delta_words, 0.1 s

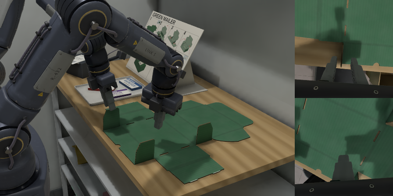R 36 530 971, -8 97 21, 84 18 -51, 0. L -122 518 1082, 20 98 7, 50 -4 -87, 28. Base. Camera 1411, 0 42 91, 100 0 0

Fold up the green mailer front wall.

R right 12 down 10 away 23 tipaway 2 ccw 9 tipright 1 L left 4 up 1 tipaway 3 tipright 3 B500500500
